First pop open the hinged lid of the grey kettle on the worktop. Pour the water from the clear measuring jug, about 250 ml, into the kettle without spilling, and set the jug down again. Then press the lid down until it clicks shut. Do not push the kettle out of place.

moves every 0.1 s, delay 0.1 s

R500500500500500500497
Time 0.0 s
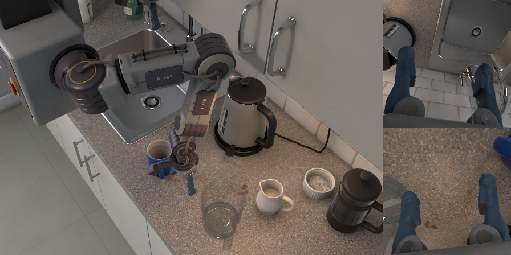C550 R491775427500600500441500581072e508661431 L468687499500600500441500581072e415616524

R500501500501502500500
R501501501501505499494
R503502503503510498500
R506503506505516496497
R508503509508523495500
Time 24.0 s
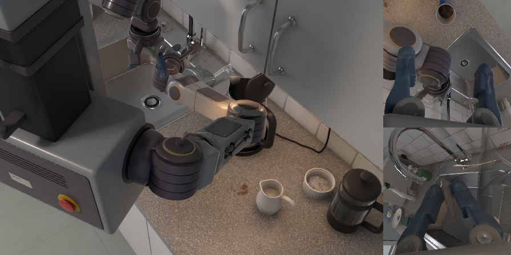C550 R491716505520530593579551467009e528692411 L471687448500600500410500544072e414616446

R519481494505500513500
R515485495504500510500
R511489497503500507500
R507493498
hold
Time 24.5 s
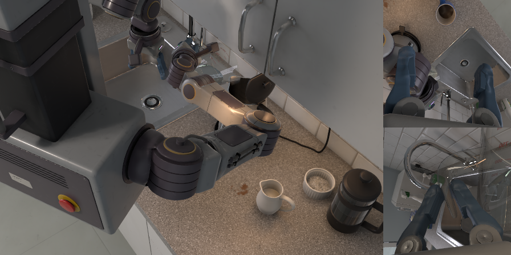C550 R498709503516527595568566470009e534693405 L471687448500600500410500544072e414616446

hold
hold
R500499500499500499500
hold
hold
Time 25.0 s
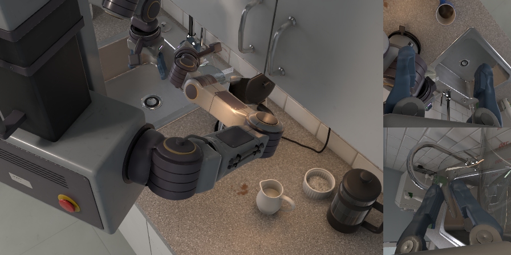C550 R499708502516526595567568470009e535693404 L471687448500600500410500544072e414616446

hold
hold
hold
hold
hold
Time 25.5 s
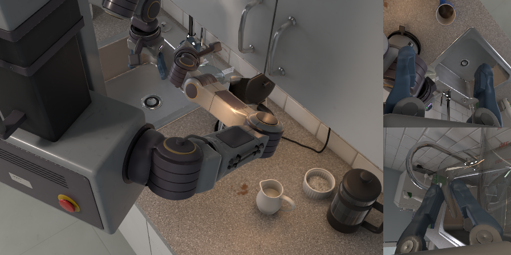C550 R499708502516527595568567470009e535693404 L471687448500600500410500544072e414616446

R504498500500500502500
R507497499501500505500
R510495498502500507500
R510493497503500509500
R510492497503500508500
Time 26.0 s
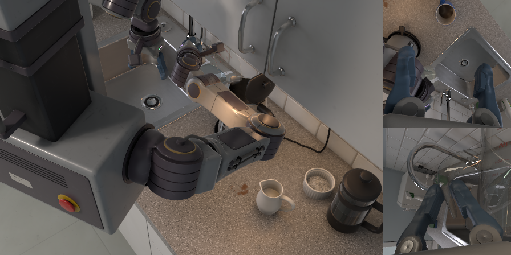C550 R501708502514527595564571470009e536693403 L471687448500600500410500544072e414616446

R510492497503500508500
R508494497502500506500
R506495498502500505500
R504496499502500504500
R504496499502500504500
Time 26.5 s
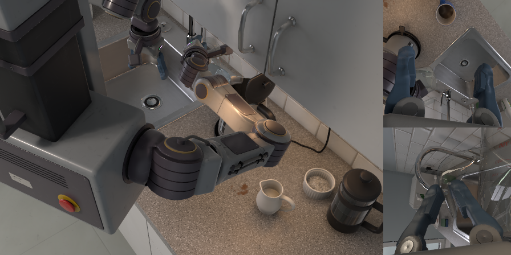C550 R504705501511525596556578473009e538694399 L471687448500600500410500544072e414616446

R504497499502500503500
R504497499501500503500
R504497499501500503500
R504497499501500504500
R504497498
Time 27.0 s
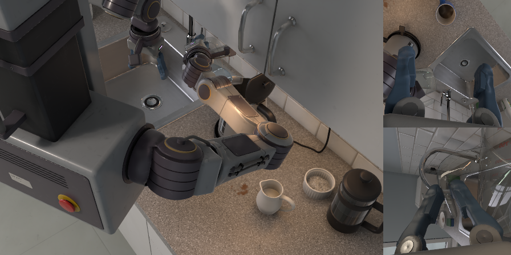C550 R506704500510524597552581475009e539694398 L471687448500600500410500544072e414616446

R504496498502500503500
R505496499502501503500
R504496499502500504500
R504496499501500504500
R504497499501500503500
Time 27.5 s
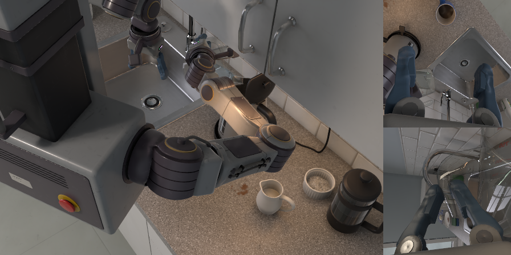C550 R507703500509522597548585476009e540695396 L471687448500600500410500544072e414616446

R504497499501500503500
R504497499501500503500
R505497498501500503500
R505497498502500503500
R505497498502500503500
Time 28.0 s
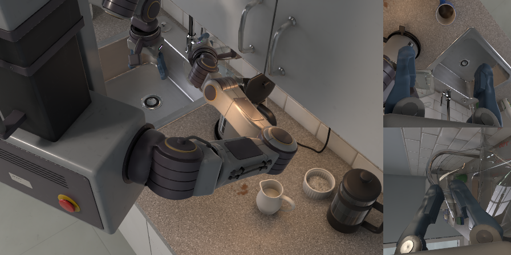C550 R509702499508521597543587477009e541695395 L471687448500600500410500544072e414616446

R504497499502500504500
R504497499501500504500
R505497499501500504500
R505497499501500503500
R505496498502500503500
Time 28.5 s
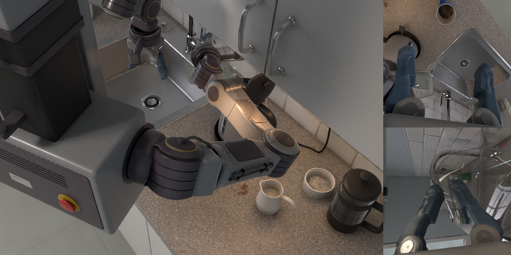C550 R510701499507520598539590479009e542695393 L471687448500600500410500544072e414616446

R505496498502500504500
R506496498502500504500
R507497498502500505500
R507497498502500505500
R508497497502501506500
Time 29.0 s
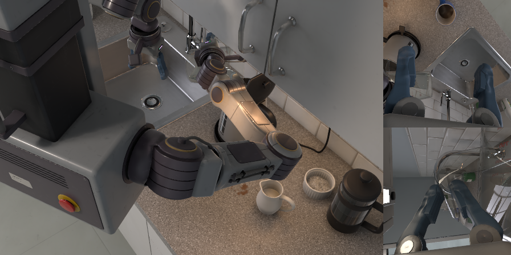C550 R513700498506518598534592481009e543695391 L471687448500600500410500544072e414616446

R508496497502501506500
R510495497503500507500
R512495496503500508500
R515495495504500510500
R516495494504500511500
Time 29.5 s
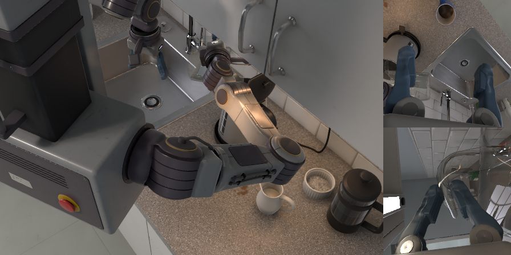C550 R516699497504515599525596484009e544695388 L471687448500600500410500544072e414616446

R517495494504500512500
R518496494504500512500
R518496494504500512500
R518497494504500512500
R516498495504500510500e501505489
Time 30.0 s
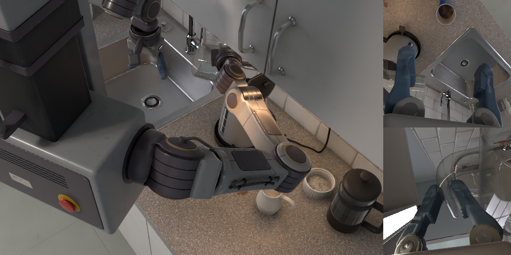C550 R523697494502510599509599490009e546695383 L471687448500600500410500544072e414616446

R513498496503500508500e501504491
hold
R504499498501501503500
hold
hold
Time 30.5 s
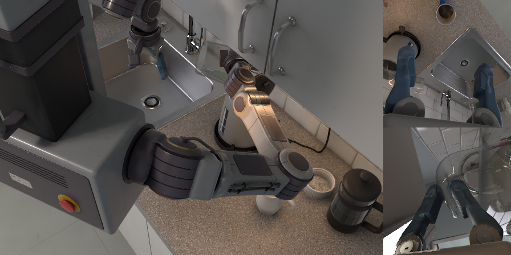C550 R527697493501507600498600494008e547696380 L471687448500600500410500544072e414616446

hold
hold
hold
hold
hold
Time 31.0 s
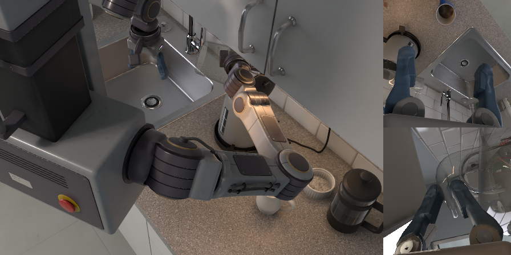C550 R527697493502506600498600494008e547696380 L471687448500600500410500544072e414616446

hold
hold
hold
hold
hold
